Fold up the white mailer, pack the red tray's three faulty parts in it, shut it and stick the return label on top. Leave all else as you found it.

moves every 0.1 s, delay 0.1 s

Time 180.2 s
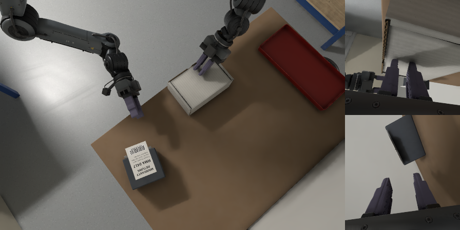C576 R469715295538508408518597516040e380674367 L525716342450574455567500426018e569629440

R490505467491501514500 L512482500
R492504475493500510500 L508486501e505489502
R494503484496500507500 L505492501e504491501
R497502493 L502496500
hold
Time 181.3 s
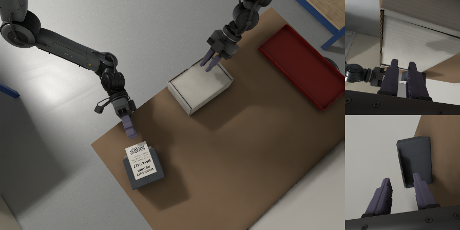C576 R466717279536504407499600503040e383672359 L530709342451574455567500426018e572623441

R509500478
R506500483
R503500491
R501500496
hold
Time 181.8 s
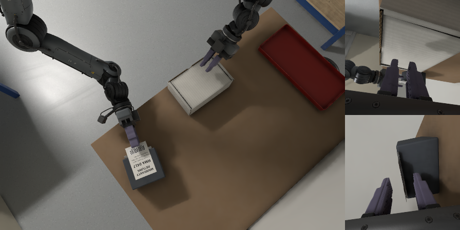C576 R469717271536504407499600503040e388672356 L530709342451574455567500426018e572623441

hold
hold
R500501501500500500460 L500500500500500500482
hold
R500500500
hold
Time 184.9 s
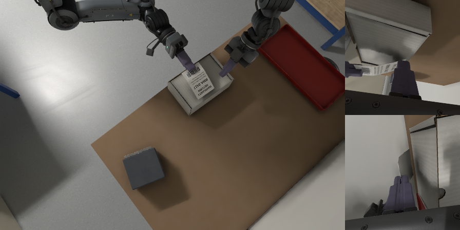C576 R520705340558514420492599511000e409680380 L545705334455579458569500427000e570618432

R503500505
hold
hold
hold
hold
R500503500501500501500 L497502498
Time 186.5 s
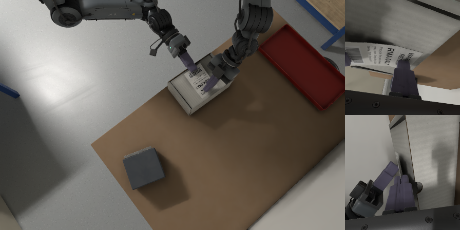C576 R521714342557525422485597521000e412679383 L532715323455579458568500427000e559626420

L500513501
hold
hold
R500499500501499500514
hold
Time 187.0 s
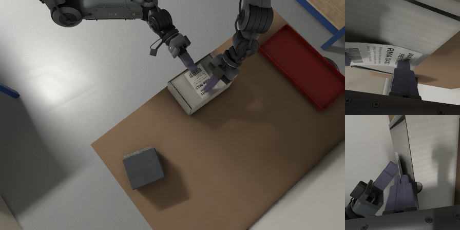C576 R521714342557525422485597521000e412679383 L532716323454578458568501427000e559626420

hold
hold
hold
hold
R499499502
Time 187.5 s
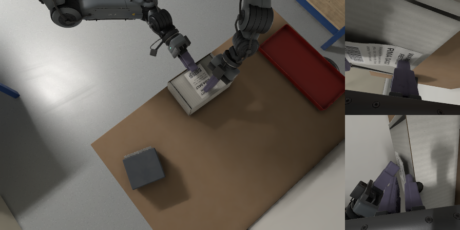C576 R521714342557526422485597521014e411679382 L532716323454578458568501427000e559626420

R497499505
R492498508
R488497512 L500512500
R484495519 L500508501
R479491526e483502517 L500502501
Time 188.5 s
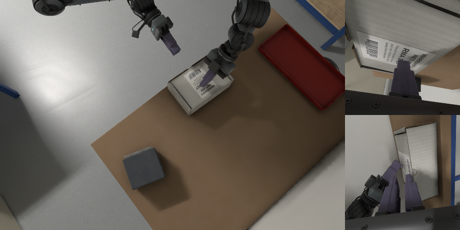C576 R504707357558527423484596522014e394680394 L528714329455579458569500427000e563626426

R495498500 L498512504e499503501
L499511502
hold
hold
hold
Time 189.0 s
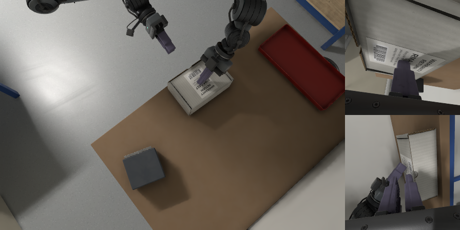C576 R501706357558526422485597521014e390679395 L526716331455578457569500427000e564626428

L499507503
L498499504
L493494510
L486493518
L486499520
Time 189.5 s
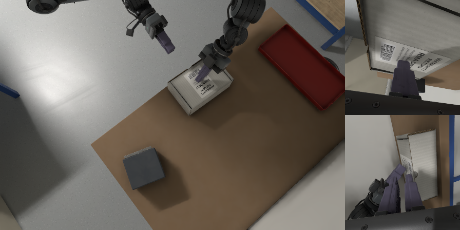C576 R500706358558526422485597521014e390679395 L524714334455579458569500427000e565626429

L491506513
L496510505
L499512501
L499511501
hold
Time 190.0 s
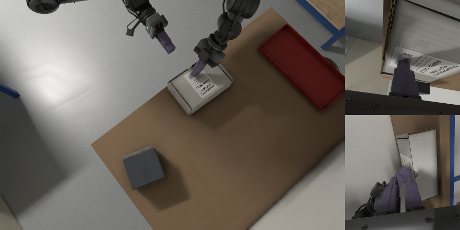C576 R501706358558526422485597521014e390679395 L521716339455578457569500427000e567628434

hold
hold
L500506502
L501498502
L502492503
L502488501
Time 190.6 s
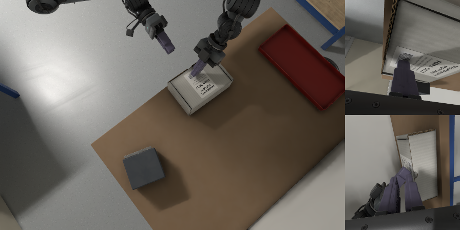C576 R500706357557526422485597521014e390679395 L521715339455579458569500427000e567628434

L501492500
L500497500
hold
hold
hold
R500500500500500500540 L504496506500500500540e505493506
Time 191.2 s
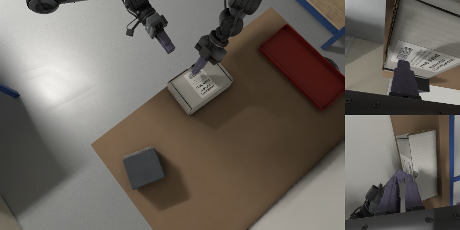C576 R500706358558526422485597521014e390679395 L521713340455579458569500427000e569626435

R500500500500500500540 L510490515500500500540
R501500501500500500540 L520484526500500500540
R500501501500500500540 L525479534500500500540
R500501500500500500540 L527476537500500500540
R500500500500500500540 L524478535500500500540
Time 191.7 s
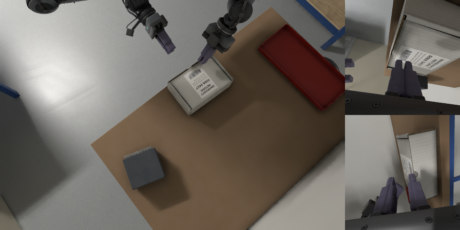C576 R500706358558526423485597521031e390679395 L529706350455579458569500427012e575620447

R500500500500500500540 L518483525500500500540
R500500500500500500540 L511489516500500500540
L505496507500501500539
hold
L500500499
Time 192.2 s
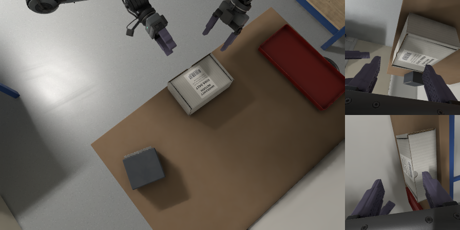C576 R500706358558526423485597521077e390679395 L537698362456579457569499427084e579615461

Le501495499
L500500500
hold
hold
hold
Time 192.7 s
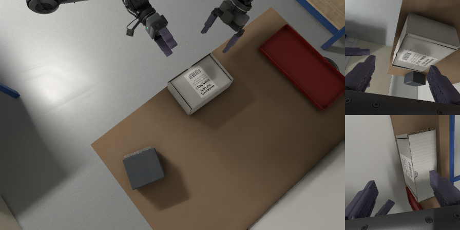C576 R500706358558526423485597521094e390679395 L538698362456579458569499427094e579614460

hold
hold
hold
hold
hold
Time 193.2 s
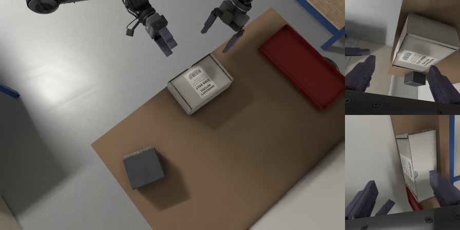C576 R500706358558526423485597521094e390679395 L537698362456579458568500427094e579614460

hold
hold
hold
hold
hold
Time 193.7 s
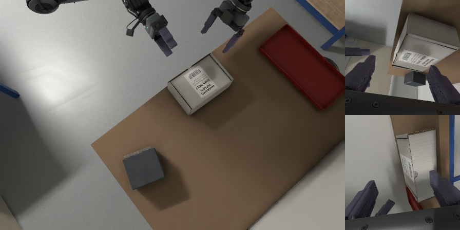C576 R500706358558526423485597521094e390679395 L537698362456579458568500427094e579614460

done
